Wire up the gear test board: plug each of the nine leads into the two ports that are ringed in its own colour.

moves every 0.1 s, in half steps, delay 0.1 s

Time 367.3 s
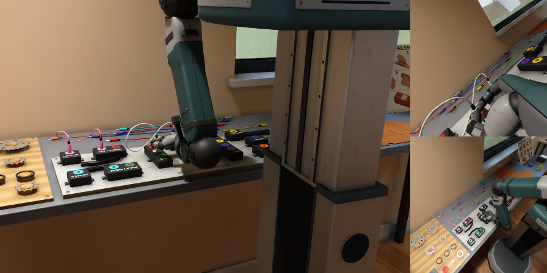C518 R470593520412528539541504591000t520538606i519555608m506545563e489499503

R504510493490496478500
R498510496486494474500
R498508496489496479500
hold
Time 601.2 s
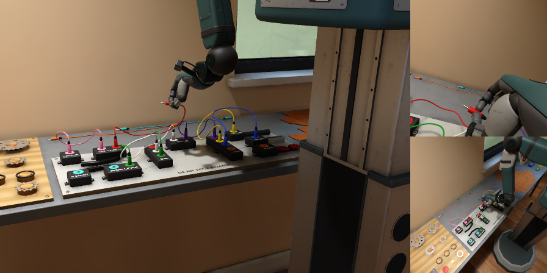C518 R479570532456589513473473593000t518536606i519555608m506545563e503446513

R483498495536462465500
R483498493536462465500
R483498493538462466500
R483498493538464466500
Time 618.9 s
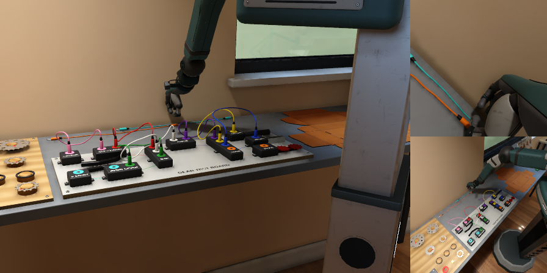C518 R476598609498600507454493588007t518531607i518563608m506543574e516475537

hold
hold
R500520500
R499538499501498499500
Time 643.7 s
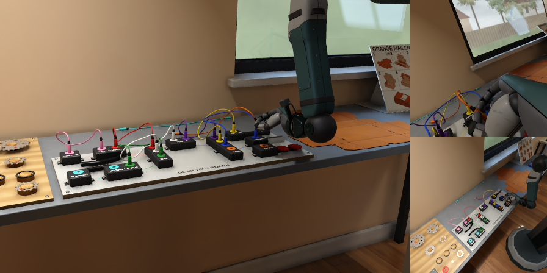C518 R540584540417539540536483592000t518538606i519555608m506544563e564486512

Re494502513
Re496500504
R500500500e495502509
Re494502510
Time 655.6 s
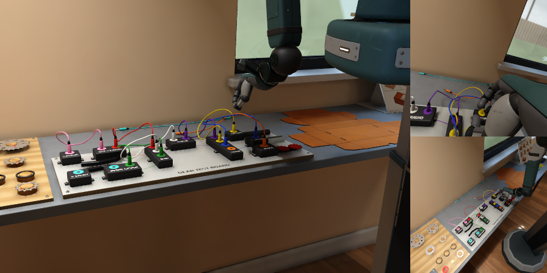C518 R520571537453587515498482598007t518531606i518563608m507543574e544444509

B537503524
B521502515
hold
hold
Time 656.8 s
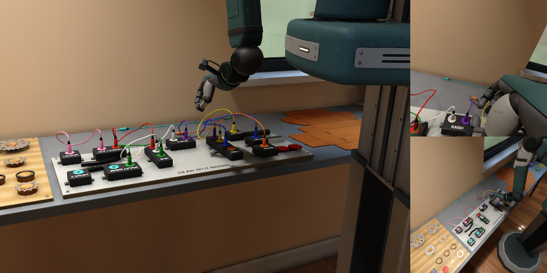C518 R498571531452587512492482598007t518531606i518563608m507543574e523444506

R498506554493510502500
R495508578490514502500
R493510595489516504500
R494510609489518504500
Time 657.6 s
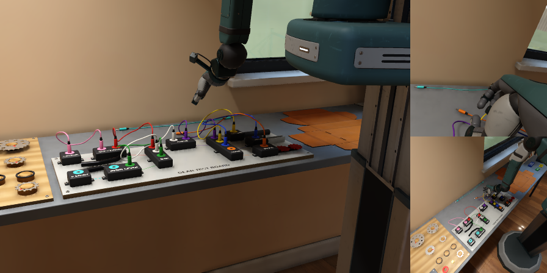C518 R495575565451587510511495599007t518531606i518563608m507543574e530448511

R501582568495510503500
R504590541
R504584522500502500500
R504570511
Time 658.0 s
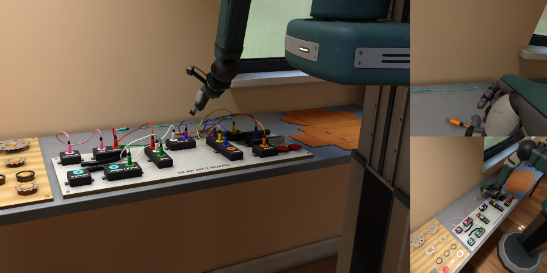C518 R494592580450586509518500598007t518531606i518563608m507543574e531469518

R502554507
R502530504
R504512501
hold
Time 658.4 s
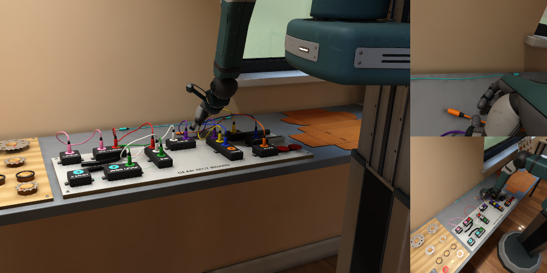C518 R494602582450586509518500598007t518531606i518563608m507543574e530476519

R501500499
hold
hold
R476506506498492496500
R454512510498486490500
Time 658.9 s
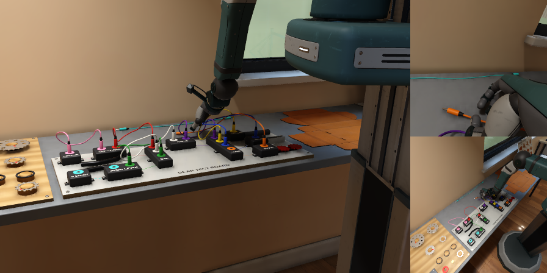C518 R494602582450586509518500598007t518531606i518563608m507543574e531476519

R445520510499482489500
R455524508499486492500
R475526504500492494500
R492524501t500505500i500495500
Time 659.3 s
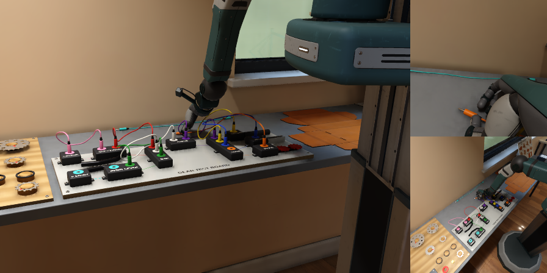C518 R484607584456590503507500600007t518531606i518563608m507543574e526483517

R497514500
hold
Ri501496500
R501504499i501495500
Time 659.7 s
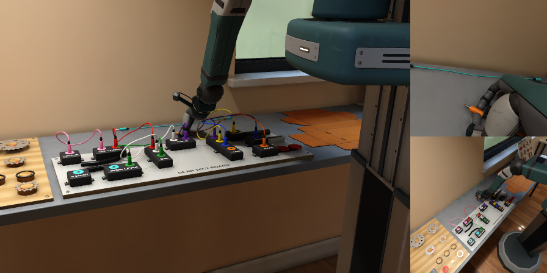C518 R483609584456590503506500600001t518535606i518558607m507543574e526485517

Rt500501498i501496498m500500499
Rt500508496i501491495m500500497
Rt501513493i502488492
Ri502489494m500500497
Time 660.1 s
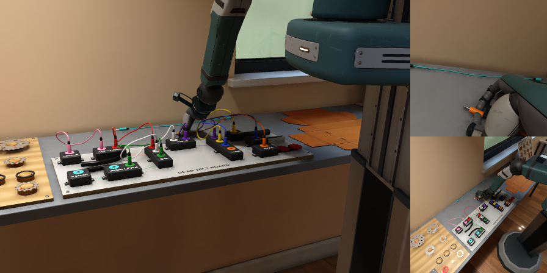C518 R483609584456590503506500600000t518536605i519555607m507543572e526485517

R500496500i502489494m500500497
R500488500m500500497
R500482500t501511495i500489494m500500497
R501478501t501507497i499493497m500500497
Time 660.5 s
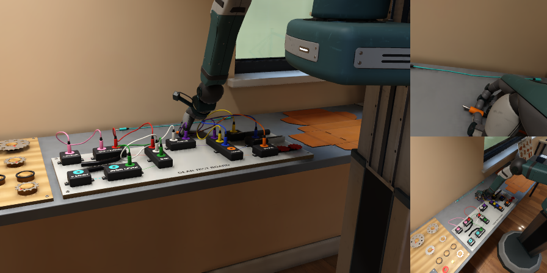C518 R483608584456590503506500600000t517537606i521555607m507544569e526483517

R512472511500502500500t501505498i499495498m500500497
R527468521500506500500m500500497
R548474537500510500500m500500497
R565484547500514500500m500501498
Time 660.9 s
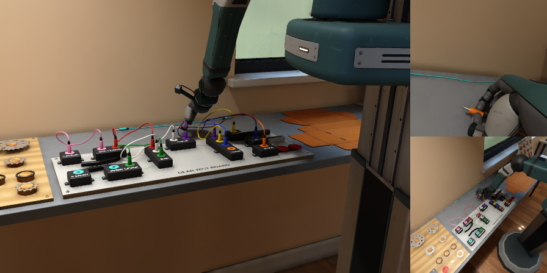C518 R486602586456590504508500600000t517536606i519555608m507544565e528479518

R574488549500516500500
R579486546500516500500
R581480542500516500500
R577470536500514500500
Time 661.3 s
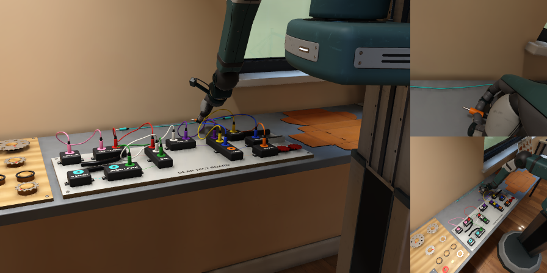C518 R503599597457590509520500598000t517536606i519555608m507544563e538476522

R560442523500510500500
R542416507501506499500
R535400496501504499500t501506497i501494497m500501499
R535402488500502497500t501508496i501493496
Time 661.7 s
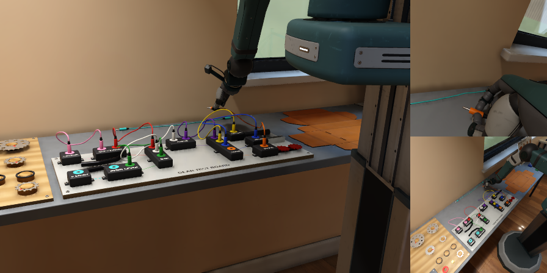C518 R514585601458590512527500596000t517536606i519555608m507545563e544462521

R535426469505492488500t502509495i502491495
R532454448513478477500t502510494i502490494
R519478434518466468500t502512493i502489493
R505488427520458462500t502513492i500488492
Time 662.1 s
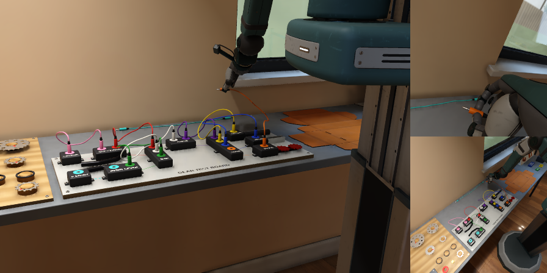C518 R521572593467593515517491598000t517536606i522554608m507545562e546447517

R497496425522456460500i500489493
R494498425522456460500
R494498425523456459500t502513493
R494498425523456459500
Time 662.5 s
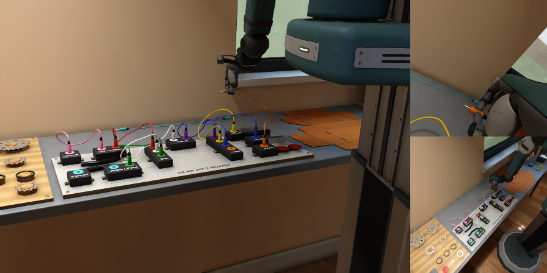C518 R522571580486597522486476596000t517536606i519554607m507545562e545443515

R494500425523458459500
R495500427526460459500
R495500427526460459500
R497502425526460459500
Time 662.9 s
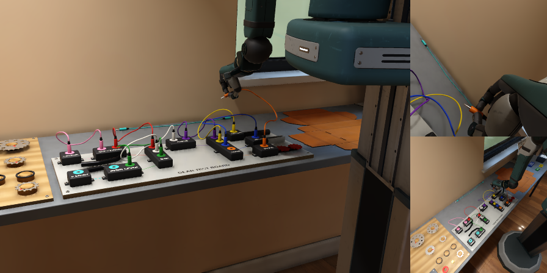C518 R523570563508591541446470578000t517537606i519554608m507545562e540442512

R498502424527462457500
R500504425529462459500
R498508426530462457500
R500514425531464458500
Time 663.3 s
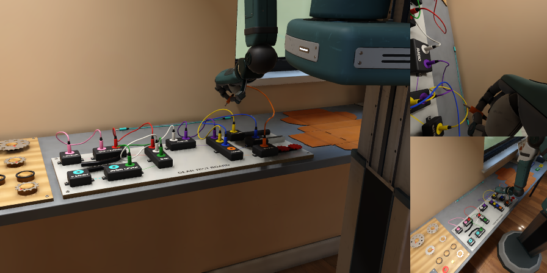C518 R523570548519576562418477553000t517537606i519554608m507545562e534447512

R501528426530464460500
R501546429530468463500
R501564445521476473500t502511494i502490493
R501574463513486485500t501507497i501493496
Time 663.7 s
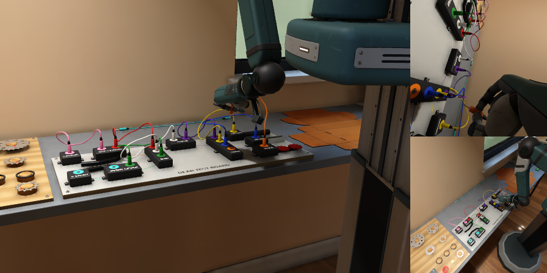C518 R523576534520555581404493528000t517537606i519554608m507545562e525466515

R500568479507492493500t501505498i501495497
R502556486i500495497
R501530493t501506497i501494496
hold
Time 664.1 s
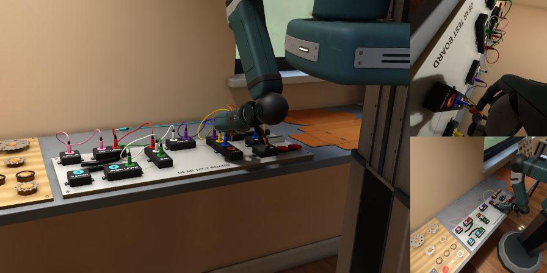C518 R524589530518550584403497523000t517536606i519555608m507545562e524481516

R499500499t501507496i501493495
Rt501509496i502491495
Rt501510495i502490494
Rt501511494i502489493
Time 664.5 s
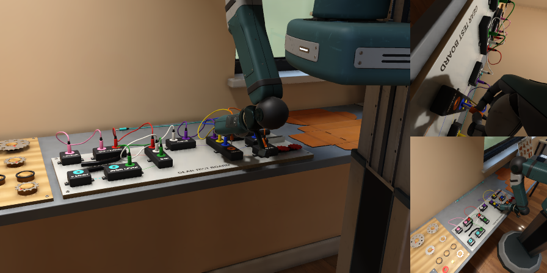C518 R523589529518551584403497523000t517536606i519555608m507545562e523481516

Rt502512493i502488492
hold
hold
hold
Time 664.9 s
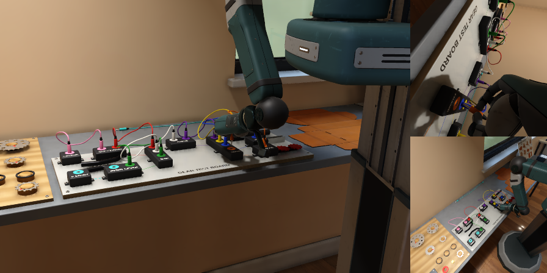C518 R523589529518551584403497523000t518537606i519554608m507545562e523481516

hold
hold
hold
hold
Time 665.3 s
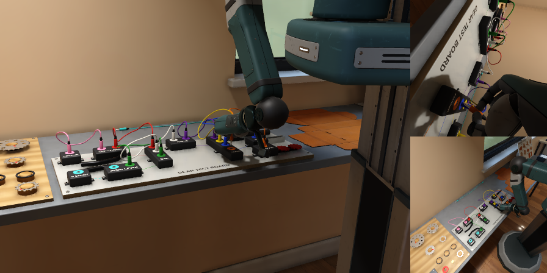C518 R523589529518551584403497523000t518537606i519554608m507545562e523481516

hold
hold
hold
hold
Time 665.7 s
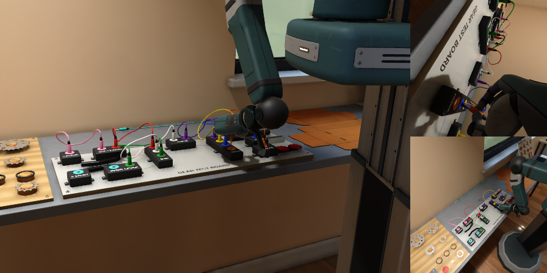C518 R523589529518551584403497523000t518537606i519554608m507545562e523481516

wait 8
Rt500512494
hold
hold
hold
